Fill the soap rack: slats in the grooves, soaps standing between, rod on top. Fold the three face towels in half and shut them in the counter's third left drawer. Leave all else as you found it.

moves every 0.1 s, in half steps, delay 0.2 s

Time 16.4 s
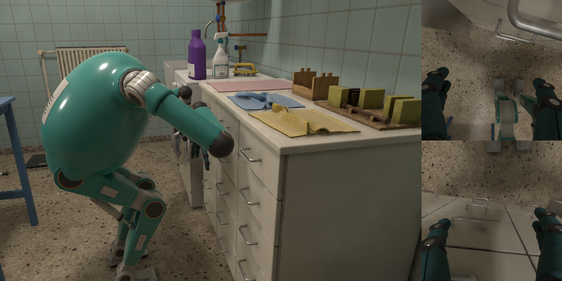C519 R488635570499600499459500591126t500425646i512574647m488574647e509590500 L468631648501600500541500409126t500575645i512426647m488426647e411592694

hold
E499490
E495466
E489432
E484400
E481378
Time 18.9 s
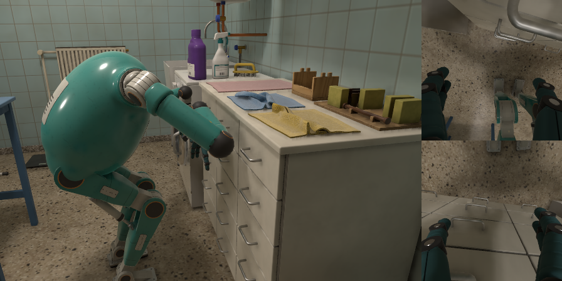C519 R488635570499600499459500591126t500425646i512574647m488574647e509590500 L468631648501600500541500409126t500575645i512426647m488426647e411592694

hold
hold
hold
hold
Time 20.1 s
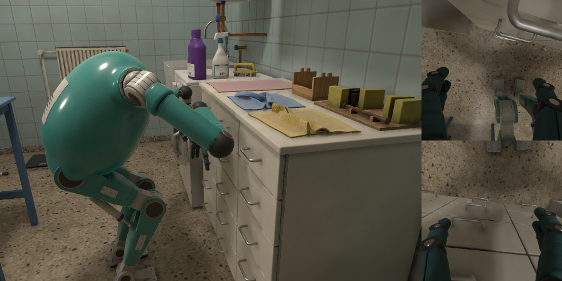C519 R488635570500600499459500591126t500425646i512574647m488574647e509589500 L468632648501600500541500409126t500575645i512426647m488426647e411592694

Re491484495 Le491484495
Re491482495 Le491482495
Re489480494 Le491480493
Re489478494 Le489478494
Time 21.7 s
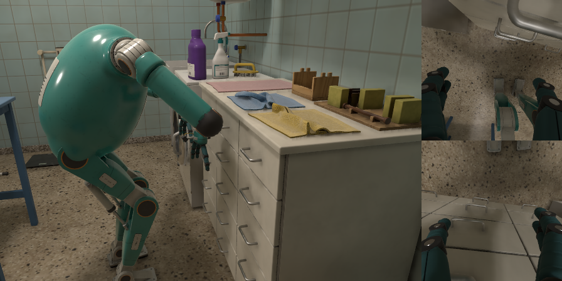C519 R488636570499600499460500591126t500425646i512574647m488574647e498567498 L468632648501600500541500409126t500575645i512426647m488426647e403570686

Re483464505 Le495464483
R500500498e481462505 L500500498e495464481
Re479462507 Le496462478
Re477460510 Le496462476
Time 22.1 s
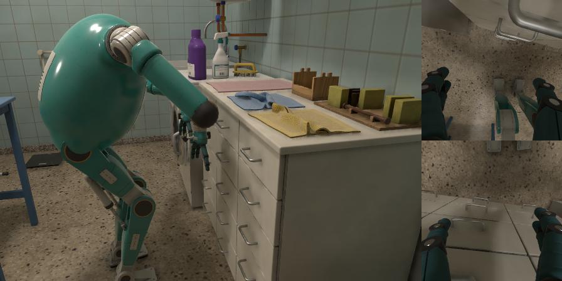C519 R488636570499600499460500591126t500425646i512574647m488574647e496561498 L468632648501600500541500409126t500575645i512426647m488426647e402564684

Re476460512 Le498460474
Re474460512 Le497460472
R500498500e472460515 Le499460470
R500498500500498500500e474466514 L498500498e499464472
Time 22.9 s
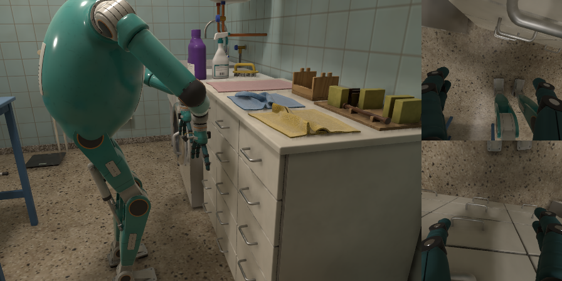C519 R488636570499600499459500591126t500425646i512574647m488574647e485545503 L467632648501600500541500409126t500575645i512426647m488426647e401548673

R504496499e490488504 Le500488490
Re492492503 L502496502
R502496502
hold
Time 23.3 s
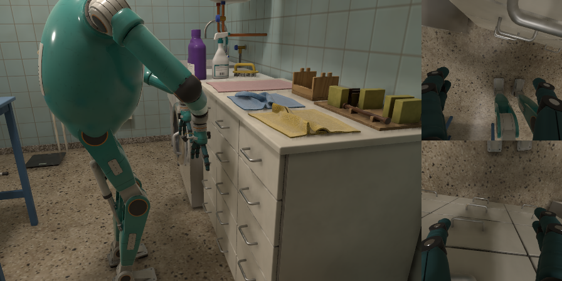C519 R488636570499600500459500591126t500425646i512574647m488574647e482542505 L467632648501600500541500409126t500575645i512426647m488426647e401545669

hold
R502496502
L502496502
hold
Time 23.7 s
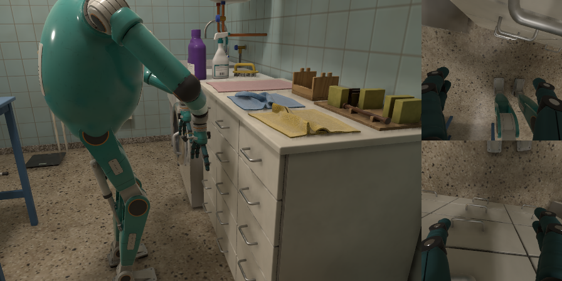C519 R488636570499600499459500591126t500425646i512574647m488574647e482542505 L467632648500600500541500409126t500575645i512426647m488426647e401545669

E501507
E506529
E513560
L502498500 E519584
E520590
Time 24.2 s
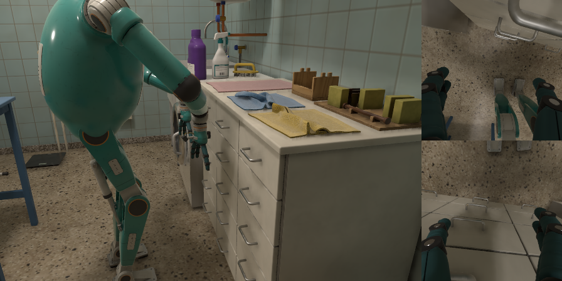C519 R488635570499600500459500591126t500425646i512574647m488574647e482542505 L467632648501600500541500409126t500575645i512426647m488426647e401545669

E516573
hold
hold
hold
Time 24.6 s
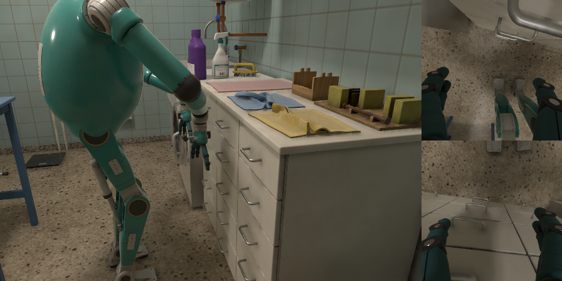C519 R488635570499600500459500591126t500425646i512574647m488574647e482542505 L467632648501600500541500409126t500575645i512426647m488426647e401545669

hold
hold
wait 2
R499480488 L484482505500514500500
R496462476500500498500 L466468508500528500500
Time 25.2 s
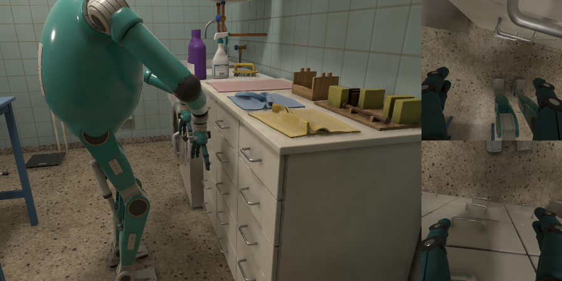C519 R488635570499600500459500591126t500425646i512574647m488574647e482542505 L468632648501600500541500409126t500575645i512426647m488426647e401545669

R496454472 L459462511500534500500
R494454474 L456462509498534502500
R496454474 L458462509498532502500
R496454474 L460462509500532500500
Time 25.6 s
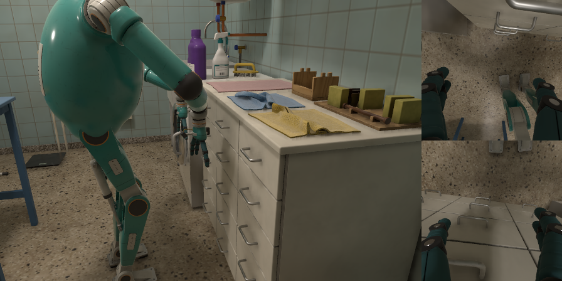C519 R487628565500600500459500591126t500425646i512574647m488574647e484538497 L461625650501600500522500403126t500575645i512426647m488426647e394540677

R496454472 L460462509500534500500
R498454474 L462462508500534502500
R502454476500500500500 L475460510500534502500
R507454480 L493456512500536500500
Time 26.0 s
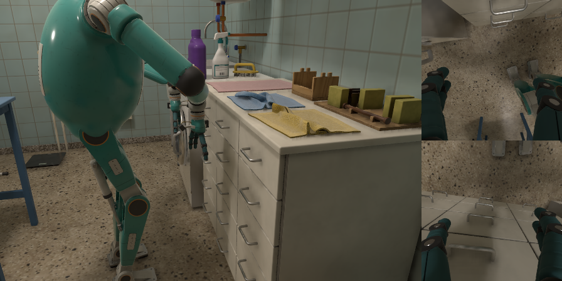C519 R487618560500600500459500591126t500425646i512574647m488574647e486533489 L452617652500600500498500400126t500575645i512426647m488426647e388534684

R509454481 L501452512498536500500
R509454483 L503452512498536500500e508458524
R509454483 L501454512500536500500
R509454481 L503454512500538500500
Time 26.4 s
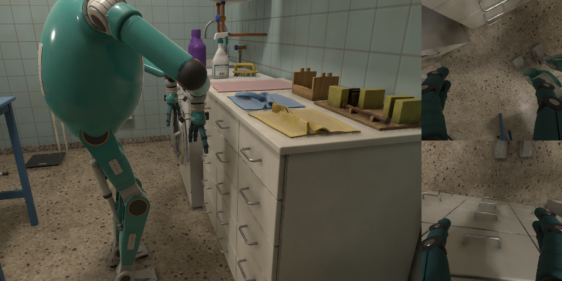C519 R488608555500600500459500591126t500425646i512574647m488574647e488527484 L450608654500600500472500404126t500575645i512426647m488426647e387526690

R509454481 L501454512500538502500
R509454481 L501454512500536500500
R509452481 L501454512500536500500
R509452481 L501454512498536500500
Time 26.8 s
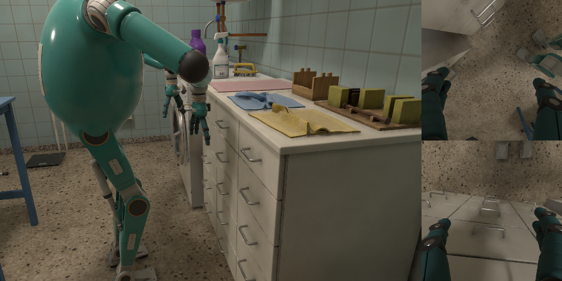C519 R489599552500600500459500591126t500425646i512574647m488574647e489522480 L450599656500600500449500414126t500575645i512426647m488426647e388520693

R509454481 L501452514500538500500
R509454481 L501454512500538500500
R509454481 L501454512500536500500
R509454481 L501454512500536502500
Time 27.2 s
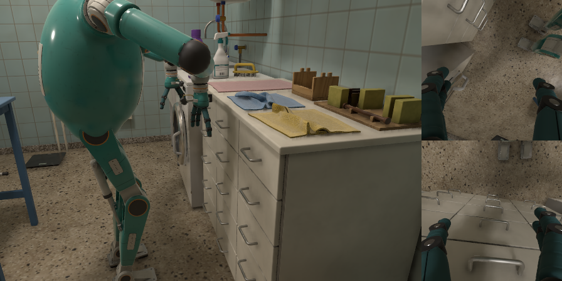C519 R491589548501600500459500591126t500425646i512574647m488574647e490515475 L450589659500600500428500431126t500575645i512426647m488426647e388512696

R509454481500502500500 L503452512500536500500
R509454481 L503454510498536500500
R509454481 L501454512498536500500
R509454483 L501454512500536500500
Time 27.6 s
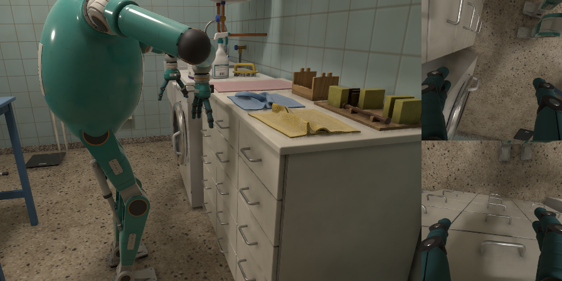C519 R493579544501600500459500591126t500425646i512574647m488574647e491508471 L450579661500600500412500453126t500575645i512426647m488426647e387505699

R507454488 L503454510502538500500
R507454492502500498500 L506456506504538500500
R509456491 L508456503504536500500
R508456494500500498500 L510456503504536498500
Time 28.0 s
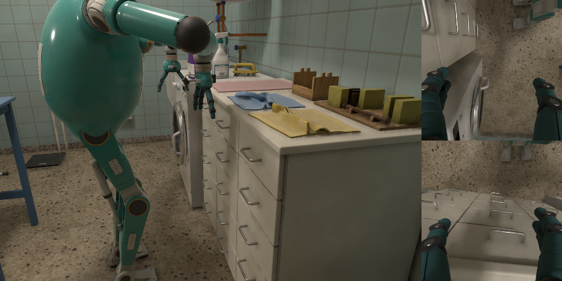C519 R495568540501600500459500591126t500425646i512574647m488574647e490499466 L451568664500600500401501483126t500575645i512426647m488426647e387497700

R508456494500500498500 L508456503504538498500
R508456494502500498500e497464488 L508456503504538498500
R508456494502500498500 L508456503504536498500
R508456494 L508456503504536500500e504470502
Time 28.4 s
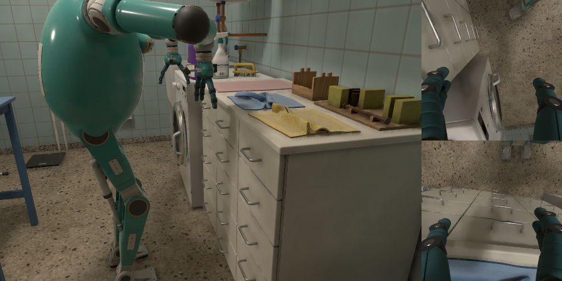C519 R496559539503600501459500591126t500425646i512574647m488574647e490494464 L453559664502600503400502507126t500575645i512426647m488426647e387493701

R508456494500500498500 L508456503504538500500
R508456494500500496500 L508456505504538498500
R508458494502500498500 L508458505502536498500
R508456494502500498500 L508456505502536498500
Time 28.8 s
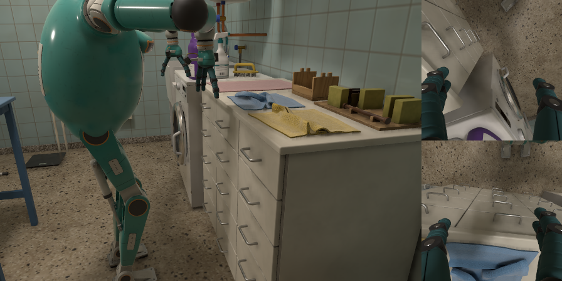C519 R498550537504600502459500591126t500425646i512574647m488574647e489487462 L454550665505600505406502535126t500575645i512426647m488426647e388487701

R508456494 L508456503504536498500
R508456494502500498500 L508456503504538498500
R510456493502500498500 L508456503504538500500
R508456494 L508456503504536500500
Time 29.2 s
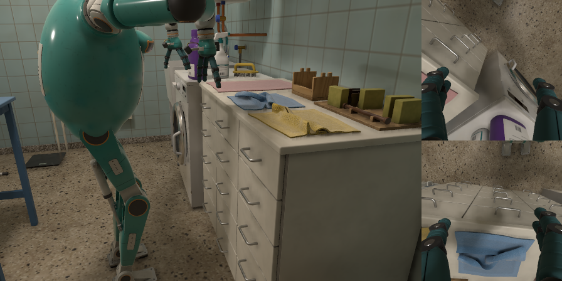C519 R500540536506600502459500591126t500425646i512574647m488574647e488481460 L456540666508600506419503559126t500575645i512426647m488426647e387482701

R508456495500500498500 L508456503504536498500
R508456494500500496500 L508458505504538498500
R508454494502500496500 L508456505504538498500
R508458494 L508458503504534498500
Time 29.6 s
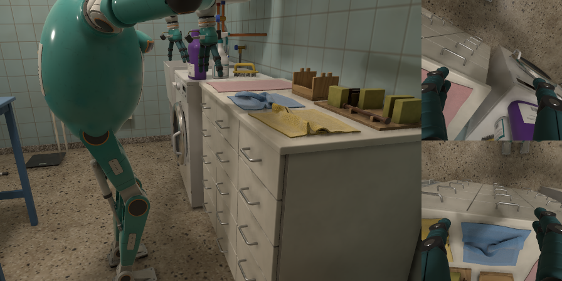C519 R502530534508600503459500591126t500425646i512574647m488574647e486475459 L458530667511599506441502581126t500575645i512426647m488426647e387478701

R506476496 L504476502502522500500
R502492498 L502492500
L502500500500500500500
hold
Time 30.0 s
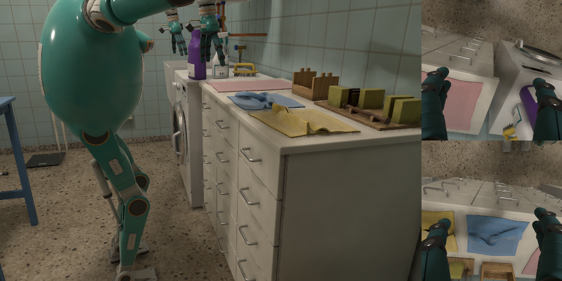C519 R503523533509599504459500591126t500425646i512574647m488574647e485473458 L459523667513599506459500591126t500575645i512426647m488426647e387476701

B501500500
B508496496
B521488489
B535481483
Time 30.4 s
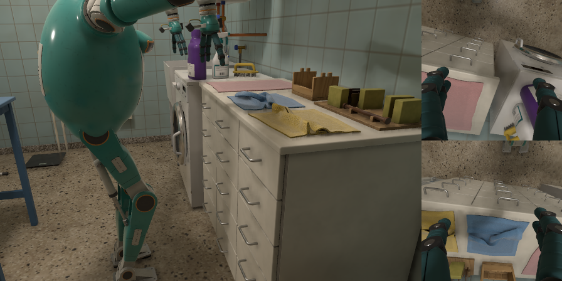C519 R503523533510599504459500591126t500425646i512574647m488574647e485473458 L460523667514599506459500591126t500575645i512426647m488426647e389476701

B543477480
B543477480
B536481482
B523488488
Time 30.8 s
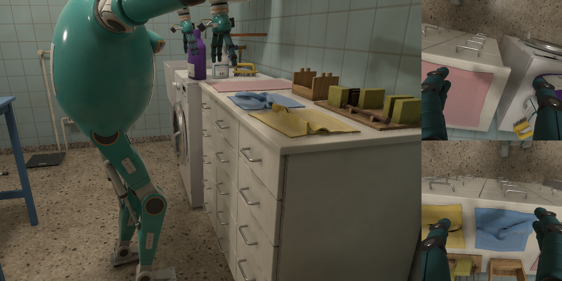C519 R516523527510599504463500593126t500425646i512574647m488574647e494473453 L479523663514599505463500593126t500575645i512426647m488426647e408476700

hold
B500499500
B499500500
B501499499
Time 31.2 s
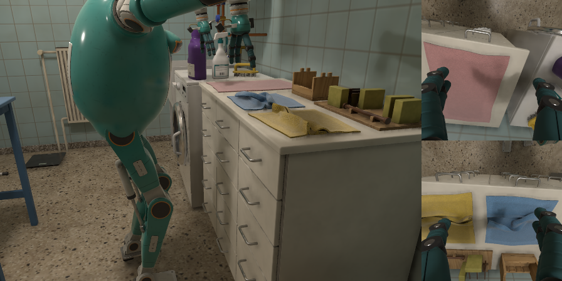C519 R527523522509600503466500594126t500425646i512574647m488574647e503473449 L495523659513599505466500594126t500575645i512426647m488426647e425476699

B503499499
B505498498
B505497498
B506497497
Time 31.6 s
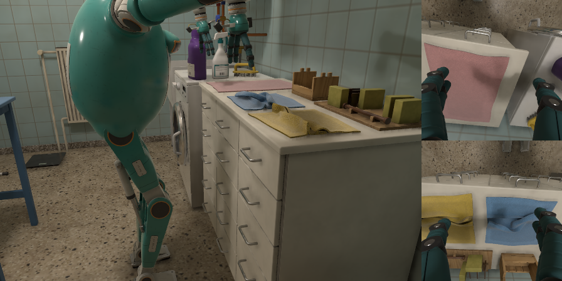C519 R527523522510599503467500594126t500425646i512574647m488574647e503473448 L495523659514599505466500594126t500575645i512426647m488426647e427476699

B506497497
B507496497
B507496497
R500500500 B508496496
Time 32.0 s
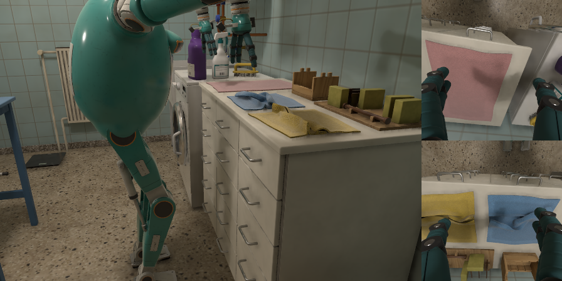C519 R529523521510599503467500595126t500425646i512574647m488574647e504473447 L498523658514599505467500594126t500575645i512426647m488426647e430476698

B508496496
B509495496
B509495495
L500500500 B509495495
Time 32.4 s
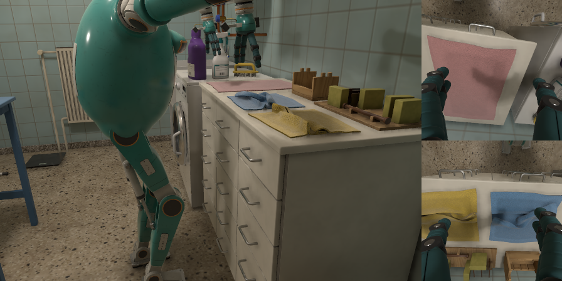C519 R532523519510599503468500595126t500425646i512574647m488574647e507473446 L503523657514599505468500595126t500575645i512426647m488426647e435476698

B510495495
B510495496
B510495496
B509495495
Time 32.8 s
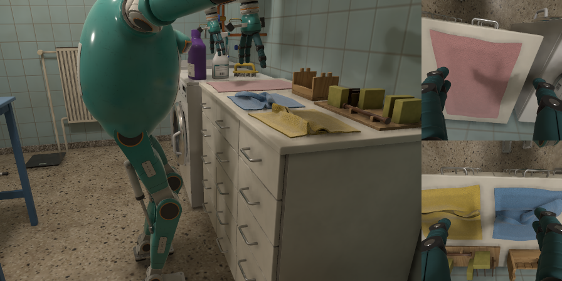C519 R536523517510599503470500595126t500425646i512574647m488574647e510473444 L509523655514599504469500595126t500575645i512426647m488426647e441476697

B509495495
B509495495
B509495496
B509496496
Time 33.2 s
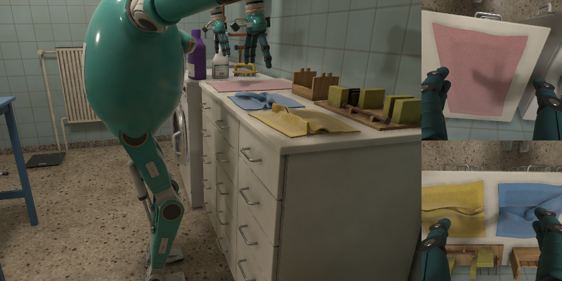C519 R541523514510599503471500596126t500425646i512574647m488574647e513473442 L515523653514599504471500596126t500575645i512426647m488426647e449476696

B509496496
B508496496
B508496496
B507496497
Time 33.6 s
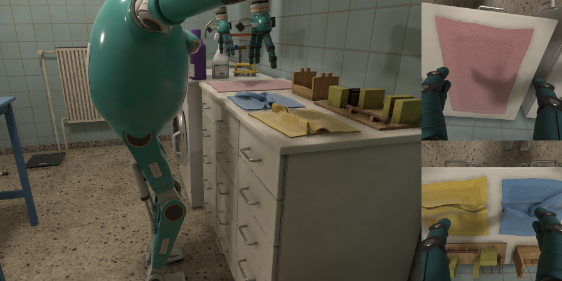C519 R544523513510599503472500596126t500425646i512574647m488574647e516473441 L520523652514599504472500596126t500575645i512426647m488426647e453476695

B506496497
B505497497
B505498497
B504498498
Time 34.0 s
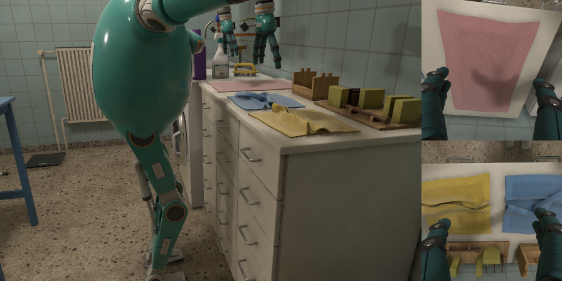C519 R547523511510599502473500596126t500425646i512574647m488574647e518473439 L525523650514599504473500596126t500575645i512426647m488426647e459476694

B504498499
hold
B502499499
hold
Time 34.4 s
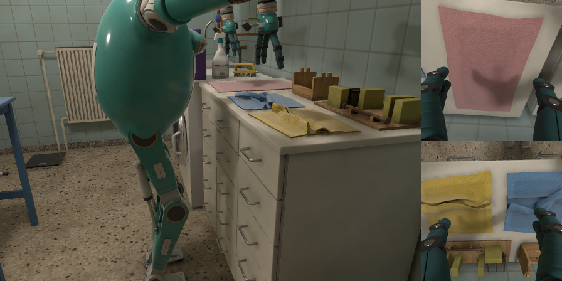C519 R549523510510599502474500597126t500425646i512574647m488574647e519473438 L527523649514599504474500596126t500575645i512426647m488426647e461476694

hold
hold
hold
hold
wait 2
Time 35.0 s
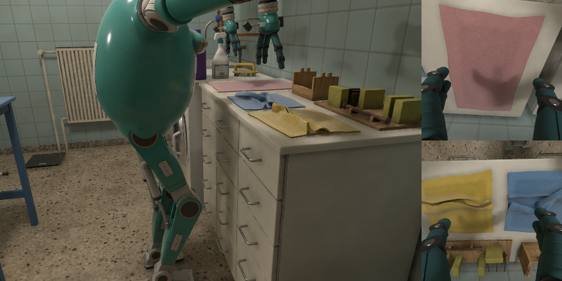C519 R549523510510599502474500597126t500425646i512574647m488574647e519473438 L528523649514599504474500596126t500575645i512426647m488426647e462476693

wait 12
E506494
E518483
E526474
E522478
hold
hold
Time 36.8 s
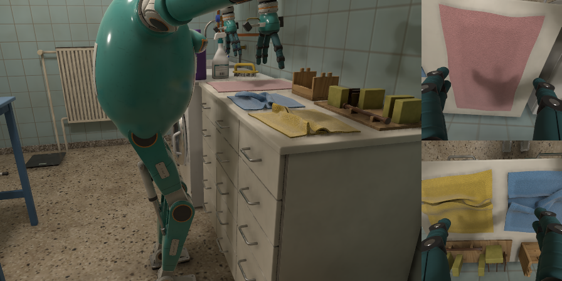C519 R549523510510599502474500597126t500425646i512574647m488574647e519473438 L528523649514599504474500596126t500575645i512426647m488426647e462476693

hold
hold
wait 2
R528498515501500496500t500503500i500497500m500497500
R556498527501500494500t500512500i500489500m500489500
